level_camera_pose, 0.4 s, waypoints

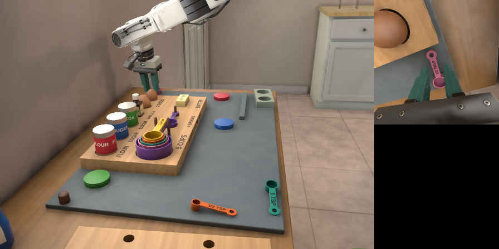R -147 385 1190, 9 98 18, -92 1 39, 29. Base. Camera 436, -2 41 91, 100 4 0
R463596547509598518408501539029 B500500500

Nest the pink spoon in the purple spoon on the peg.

R464601548510598517405504532029
